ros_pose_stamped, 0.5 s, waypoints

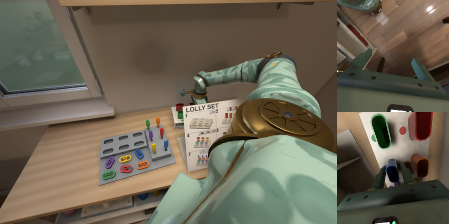R 306 -622 883, 0 0 -100, 68 -74 0, 42. L 323 430 799, 0 0 -100, 0 100 0, 110. Base. Head -54 43. Camera 102 -67 1416, 43 -60 -68, -81 -58 0
right_pose: {position: {x: 0.3063, y: -0.6220, z: 0.8826}, orientation: {x: 0.932, y: 0.363, z: 0.001, w: 0.002}}
right_gripper: {position: 0.0418}
left_pose: {position: {x: 0.3232, y: 0.4302, z: 0.7986}, orientation: {x: 0.000, y: -1.000, z: 0.000, w: 0.000}}
left_gripper: {position: 0.1100}
base: {forward: 0.0000, left: 0.0000, turn_left: 0.000}
head: {pan: -0.946, tilt: 0.746}

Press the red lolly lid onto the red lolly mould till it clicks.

right_pose: {position: {x: 0.3056, y: -0.6222, z: 0.9125}, orientation: {x: 0.932, y: 0.364, z: 0.000, w: 0.002}}
left_pose: {position: {x: 0.3232, y: 0.4303, z: 0.7985}, orientation: {x: 0.000, y: -1.000, z: 0.000, w: 0.000}}
base: {forward: 0.0000, left: -0.0001, turn_left: 0.000}
head: {pan: -0.945, tilt: 0.746}
